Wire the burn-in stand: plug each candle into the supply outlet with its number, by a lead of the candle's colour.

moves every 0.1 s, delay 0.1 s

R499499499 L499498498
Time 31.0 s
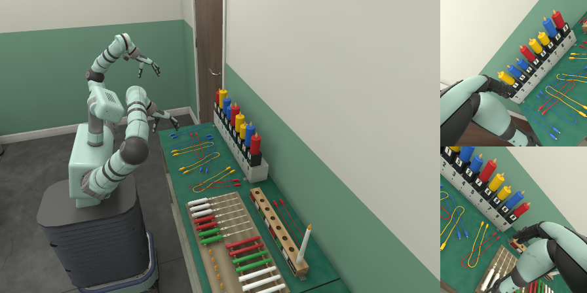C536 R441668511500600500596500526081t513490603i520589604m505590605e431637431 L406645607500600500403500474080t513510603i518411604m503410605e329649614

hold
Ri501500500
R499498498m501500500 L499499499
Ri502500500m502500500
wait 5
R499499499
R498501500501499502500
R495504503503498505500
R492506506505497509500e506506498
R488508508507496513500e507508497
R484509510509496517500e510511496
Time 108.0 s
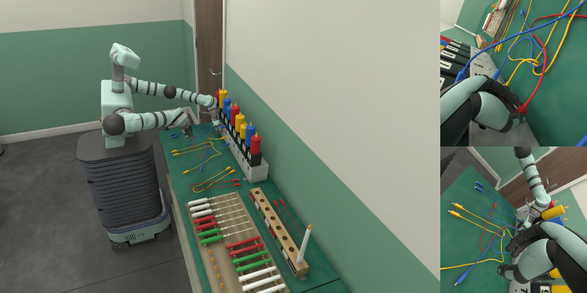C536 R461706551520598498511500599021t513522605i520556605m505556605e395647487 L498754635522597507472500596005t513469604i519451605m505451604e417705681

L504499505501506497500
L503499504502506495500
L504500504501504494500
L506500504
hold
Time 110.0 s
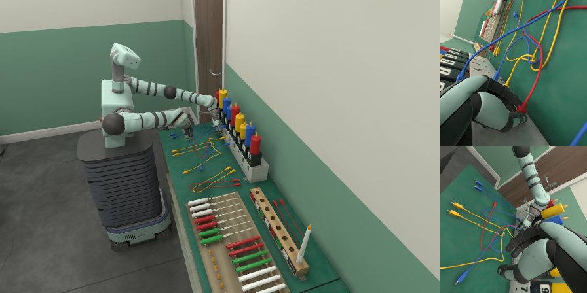C536 R461706551519598498513500599021t513522605i520556605m505556605e395646487 L500754636530595506480500598006t513470604i519450605m505451605e417706681

R505505492500513499500 Li500498500m500498500
R504504494500512500500e499499500 Lt500501500i500498500m500498500
R501501498e502507496 Lt501502500i500497500m500497500
Re503512493 L499498500t500505500i500495500m500495500
Re503513493 Li501497500m500497500
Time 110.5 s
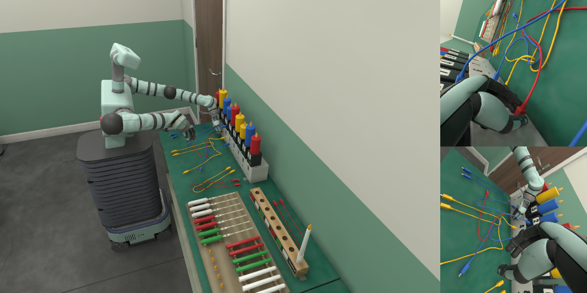C536 R464709548519598495529499596021t513522605i520556605m505556605e393646487 L500754635530595506480500598013t513473604i519446605m506448605e416706681

R500501498500504499500 L498496500t499504500i501498500m500497500
R504505494500511499500e500501499 L496493500
R506507491500517500500 L492487501t500501500
R507508490501518500500 L486481501e497492517
R507508489501518499500 L479478506499499501500e493491528
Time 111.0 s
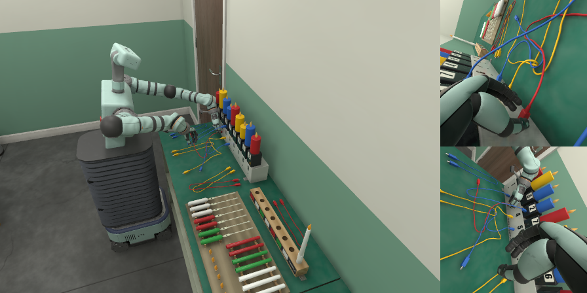C536 R466712545518598492546499589021t513522605i520556605m505556605e392648486 L498751635530595507480499598021t513477604i520444605m506444605e416705684

R506508489500518499500 L472477513499497501500
R506508490500518499500 L466479521499495501500
R506507489500518499500 L464481527499494502500
R505508489500518499500 L463482530500494502500
R504508489500518499500 L463482530500494502500
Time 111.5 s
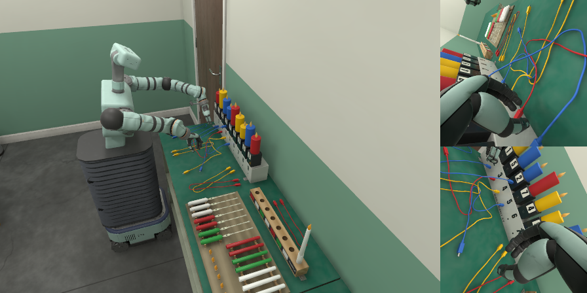C536 R470717539516598487573497568021t513522605i520556605m505556605e393642490 L482740645528596508472500596021t513477604i520444605m506444605e408701705

R504508488500518499500 L464483530499493502500
R504508488500518499500 L464483531499493502500
R504508488500519499500 L464482531499494502500
R503507488500519498500 L464482530499494502500
R502507488500518498500 L464483530499493502500
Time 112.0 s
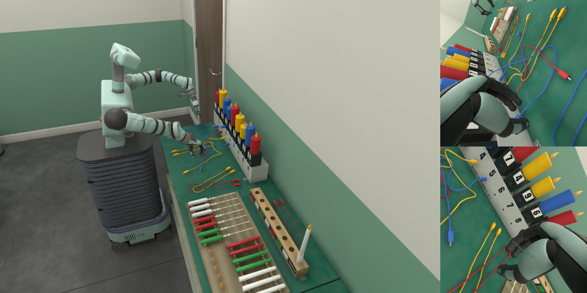C536 R473723532511598483592496539021t513522605i520556605m505556605e396642490 L462731662525596510460500592021t513477604i520444605m506444605e390694724

R502508488500518499500 L464482531499493502500
R502508487499518499500 L464482531500494502500
R501508487499518499500 L464482531500494502500
R500508487500518499500 L464482530499493502500
R499509486500518499500 L464482530499493502500
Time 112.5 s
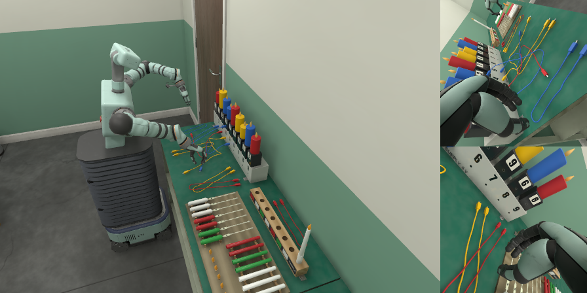C536 R474728525507598479600494506021t513522605i520556605m505556605e401647488 L443722678521597512449500586021t513477604i520444605m506444605e367684736

R499509486499518499500 L464482531499493502500
R498508486499518499500 L464482531499494502500
R498508486499518500500 L464482530499494501500
R497509485499518500500 L465482530500493501500
R497509485500518499500 L465483530500493502500
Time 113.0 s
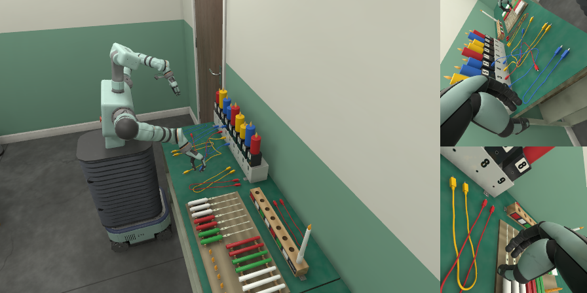C536 R473734517500597477596493472021t513522605i520556605m505556605e406652487 L423713695518597513439501579021t513477604i520444605m506444605e339666737

R497509485500518499500 L466483529499494502500
R496508485499518500500 L472485524499495501500e467474477
R496508484499518500500 L481489517500496500500
R496509485499518499500 L489493511
R495509485499518499500 L495497505500499501500
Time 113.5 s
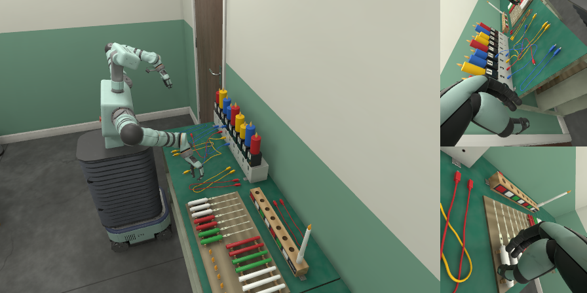C536 R472739508494597478580492441021t513522605i520556605m505556605e411658486 L409706707515598514431500573021t513477604i520444605m506444605e318649725

R495508484499518500500
R495508484499518500500
R495508484499518499500
R494508484499517500500
R495506487499514500500
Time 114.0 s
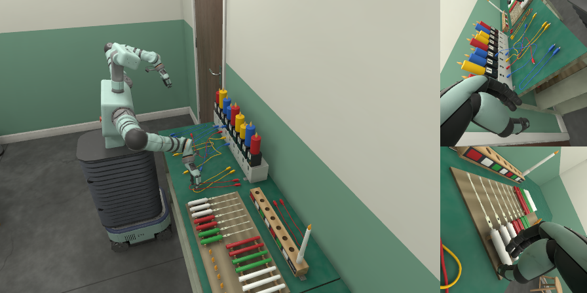C536 R469745500487597480556491417021t513522605i520556605m505556605e414663485 L409706708514598514431500572021t513477604i520444605m506444605e317649724

R496504491499510500500
R497502495499506500500
hold
hold
hold
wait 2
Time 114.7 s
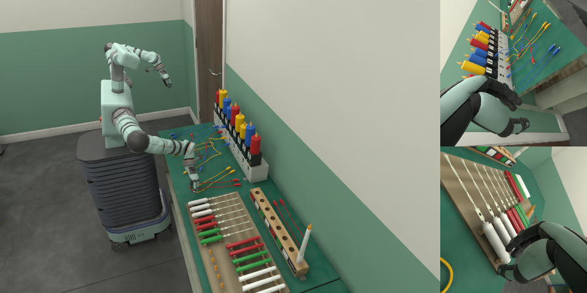C536 R468747497484597481544490411021t513522605i520556605m505556605e416666485 L409706708514598514431500572021t513477604i520444605m506444605e317649724

R500499499
hold
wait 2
B500502500
B500508500
B500518500
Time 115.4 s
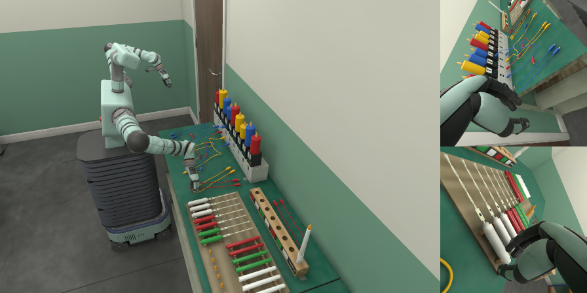C536 R468747497484597481544490411021t513522605i520556605m505556605e416666486 L409706708514598514431500572021t513477604i520444605m506444605e317649724

B500527500
B500536500
B500544500
B500551500
B500556500
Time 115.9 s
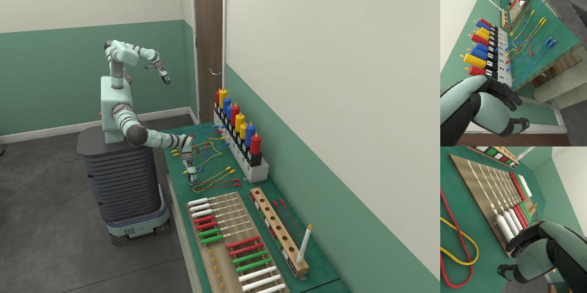C536 R463747512484597481544490411021t513522605i520556605m505556605e410666501 L403706723514598514431500572021t513477604i520444605m506444605e311649739

B500561500
B500565500
B500567500
B500568501
B500568501
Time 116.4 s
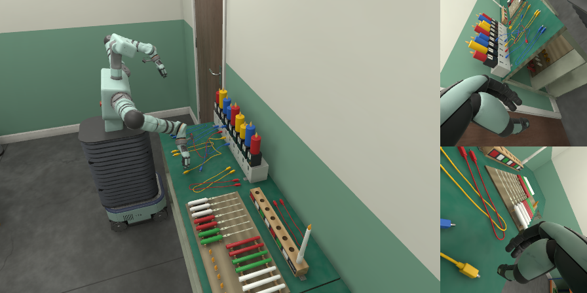C536 R452747544484597481544490411021t513522605i520556605m505556605e399666533 L392706756514598514431500572021t513477604i520444605m506444605e301649772

B500566500
B500563500
B500559500
B500554500
B500547500
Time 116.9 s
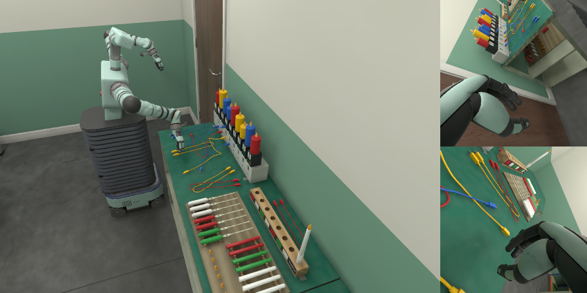C536 R440747579484597481544489411021t513522605i520556605m505556605e388666567 L381706790514598514431500572021t513477604i520444605m506444605e289649805

B500539500
B500531500
B500522500
B501513500
hold
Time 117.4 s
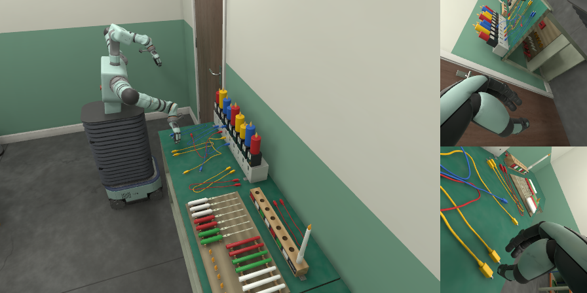C536 R433747598484597480544489411021t513522605i520556605m505556605e382666586 L374706809514598514431500572021t513477604i520444605m506444605e282649824

hold
hold
hold
hold
L498499502
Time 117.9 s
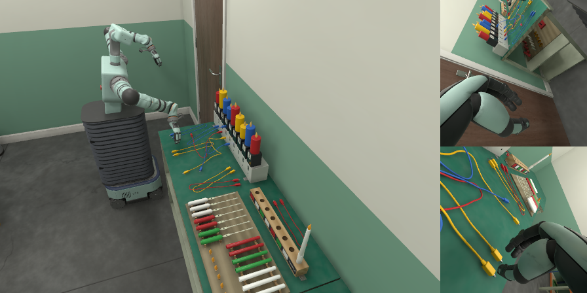C536 R434747598484597481544490411021t513522605i520556605m505556605e381666587 L374706809514598514431500572021t513477604i520444605m506444605e282649825

hold
hold
hold
R498505497
R497513495500501500500
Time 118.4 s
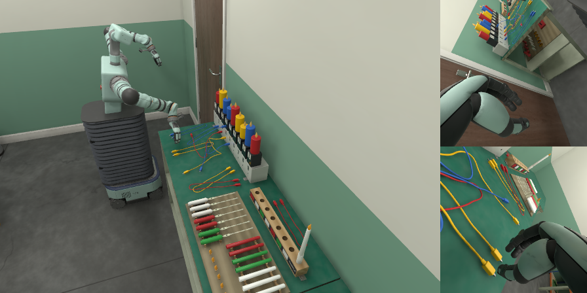C536 R433747598484597481544490411021t513522605i520556605m505556605e382667587 L374706810514598514431500572021t513477604i520444605m506444605e282649825

R496521492500501501500
R495526491
R495525492
R495520495
R497512497
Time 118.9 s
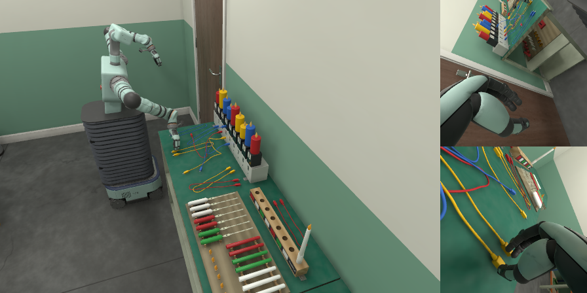C536 R432759595483597481544490411021t513522605i520556605m505556605e383672586 L374706810514598514431500572021t513477604i520444605m506444605e282649825

R498505499
R498503499t500503500i500499500m500498500
Rt500504500i500497500m500495500
hold
R499502498500501500500t500504500i500497500m500495500
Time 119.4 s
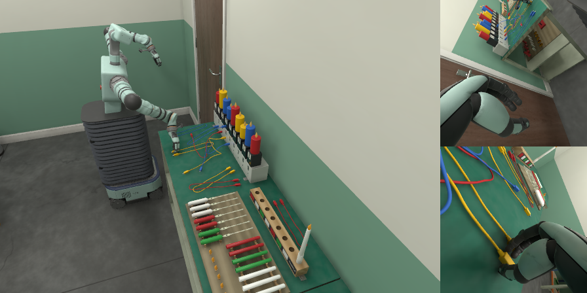C536 R431762594483597481544490411018t513524604i520555605m505554605e384675586 L374706810514598514431500572021t513477604i520444605m506444605e282649825

Rt500504500i500496500m500496500
R499502497500500500500t500505500
Rt501502500m500499500
Rt502509497i500498499m500496498
Rt502517494i499494498m500492496
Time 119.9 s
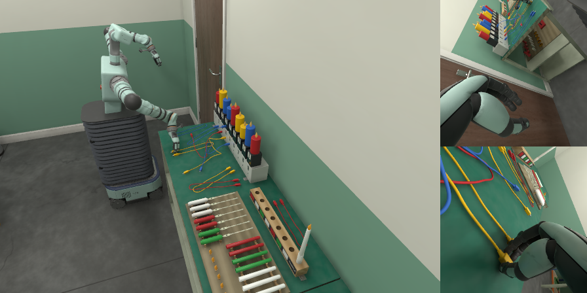C536 R431762594483597482543491410011t512527605i520550605m505550605e384674586 L374706810514598514431500572021t513477604i520444605m506444605e282649825

R499502498t503523490i498491496m499489494
Rt503521491
R499497499i499491497m499489495
R499492499t503521492
R500482500500499500500t502517493i499492497m500490495
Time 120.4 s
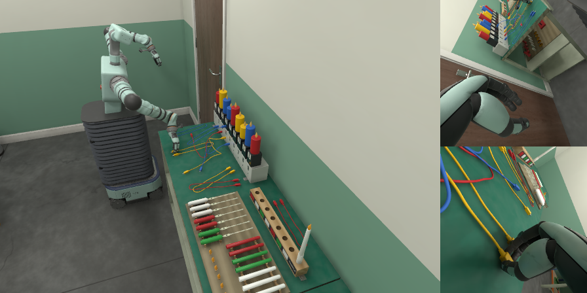C536 R431762594483597482543491410007t512530603i519549604m505549605e383674586 L374706810514598514431500572021t513477604i520444605m506444605e282649825

R501475503500497500500t502514495i499494498m499492496
R503474507500492500500
R505478510500488500500
R507486513500485500500t501514495
R508493514501483500500
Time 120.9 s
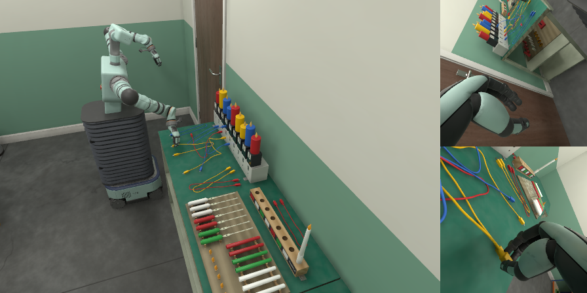C536 R433751597486597479555491417007t513529604i520550605m505549605e380665587 L374706810514598514431500572021t513477604i520444605m506444605e282649825

R508496514501482500500
R508498514500482500500
R507498515501482500500
R508498515501482501500
R508498515500482501500
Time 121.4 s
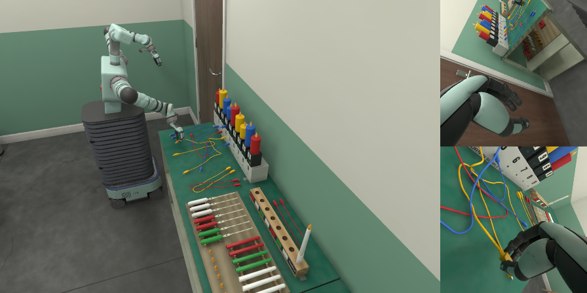C536 R438750604492597477578492438007t512529604i520549605m505548605e380664587 L374706810514598514431500572021t513477604i520444605m506444605e282649825

R508498515501482500500
R508498515501482500500
R507498514501482500500
R507498514501482500500
R508498514500482500500
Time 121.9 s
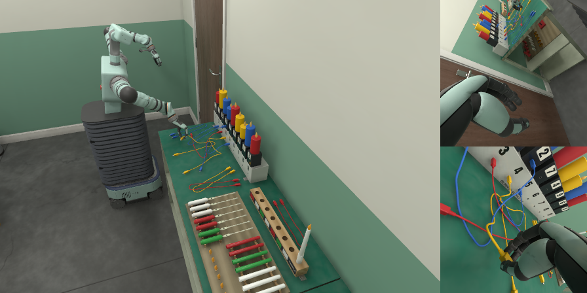C536 R443750613499597476595493468007t512529604i520549605m505548605e379664587 L374706810514598514431500572021t513477604i520444605m506444605e282649825

R508498514500483500500
R508498514501483500500
R508498514501482501500
R508497514500482501500t500515494i499493497
R508497514500482500500t500514495m500492497
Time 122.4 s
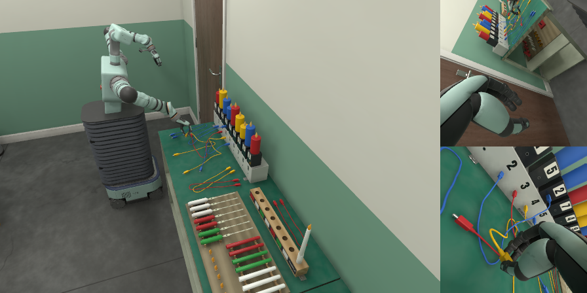C536 R448749621506597477600495505007t512529604i520549605m505548605e380664587 L374706810514598514431500572021t513477604i520444605m506444605e282649825

R508498514501482500500i499494498
R508498515501482500500
R508498515500483500500
R507498514500483501500
R507498513500482501500
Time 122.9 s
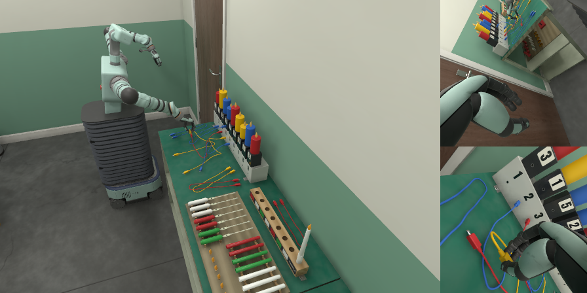C536 R453749629513597480594495535007t512529604i520549605m505549605e381666587 L374706810514598514431500572021t513477604i520444605m506444605e282649825

R508498514500482500500
R508498514500482500500
R508498514500482501500
R508497514500482500500
R508497514500482500500t501515495i499493498m499491496
